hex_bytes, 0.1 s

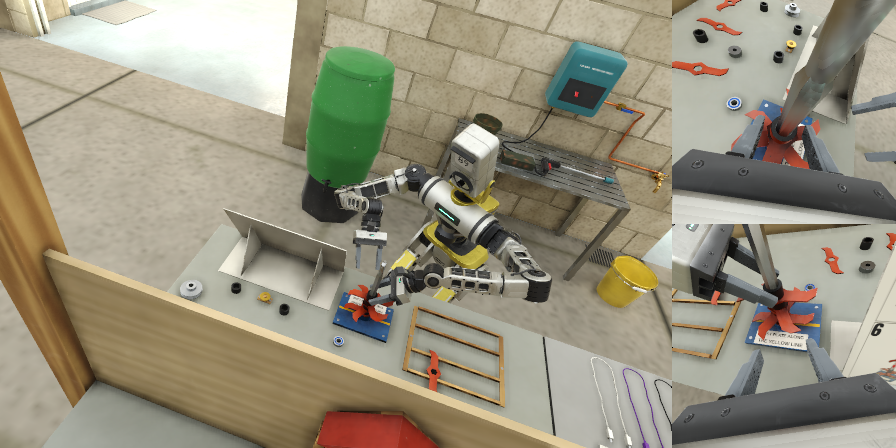R 301 1038 965, 4 68 -73, -100 0 -6, 60. L 313 1036 841, -73 68 8, 11 0 99, 53. Base. Camera 1169, 12 66 74, 98 -18 0

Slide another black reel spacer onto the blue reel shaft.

80080080080080080074680080080080080080073A800800800
